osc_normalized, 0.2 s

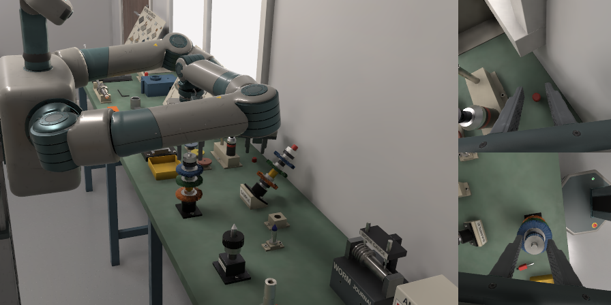R 444 -18 1037, 0 0 -100, -95 31 0, 48. L 773 237 899, 24 55 -80, 92 -39 0, 42. Base. Camera -14 -1385 1730, 35 83 -43, 93 -37 5

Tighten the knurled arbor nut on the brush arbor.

[0.001, 0.001, 0.004, -0.001, -0.001, -0.292, 0.87, 0.000, 0.000, 0.000, 0.000, 0.000, 0.000, 0.34, 0.000, 0.000, 0.000]
